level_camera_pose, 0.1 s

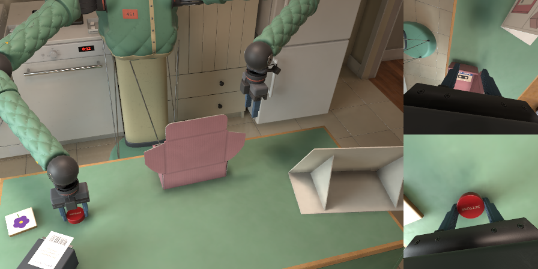R -385 1076 827, 0 100 0, 95 0 30, 56. L 194 844 1113, 0 100 0, 30 0 -95, 50. Base. Camera 1092, 2 66 75, 100 -3 0
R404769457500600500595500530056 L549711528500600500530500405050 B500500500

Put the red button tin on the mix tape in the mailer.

R404765457500600500595500530051
